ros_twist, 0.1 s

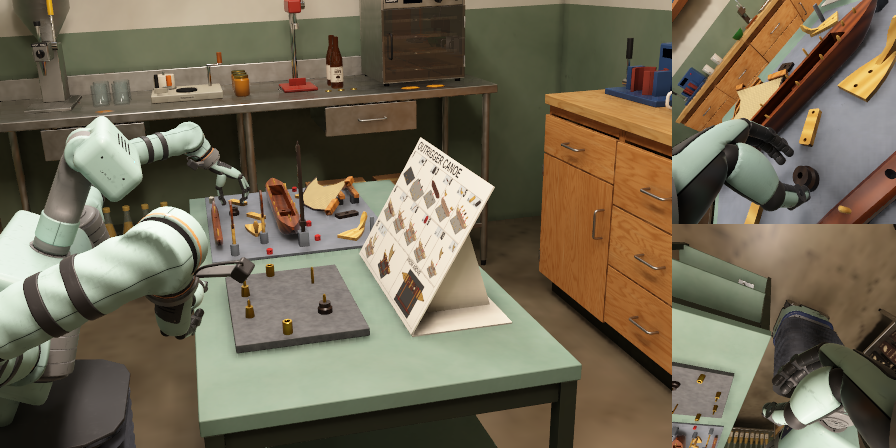R 403 -384 233, 31 93 -20, -43 -5 -90, 20, tips 13 23 105, 20 55 105, 5 56 105. L 496 678 49, 0 0 -100, -100 -1 0, 35, tips 13 -15 105, 20 -63 106, 5 -63 105. Base. Camera 430 -1281 626, 17 93 -32, 98 -19 -5

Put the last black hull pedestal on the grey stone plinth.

right_twist: {linear: {x: 0.000, y: 0.000, z: 0.000}, angular: {x: 0.00, y: 0.00, z: 0.00}}
right_gripper: {position: 0.020}
right_thumb: {thumb_x: 0.000, thumb_y: 0.000, thumb_z: 0.000}
right_index: {index_x: 0.000, index_y: 0.000, index_z: 0.000}
right_middle: {middle_x: 0.000, middle_y: 0.000, middle_z: 0.000}
left_twist: {linear: {x: 0.000, y: 0.001, z: -0.047}, angular: {x: 0.00, y: 0.00, z: 0.00}}
left_gripper: {position: 0.035}
left_thumb: {thumb_x: 0.000, thumb_y: 0.000, thumb_z: 0.000}
left_index: {index_x: 0.000, index_y: 0.000, index_z: 0.000}
left_middle: {middle_x: 0.000, middle_y: 0.000, middle_z: 0.000}
cmd_vel: {linear: {x: 0.000, y: 0.000}, angular: {z: 0.00}}
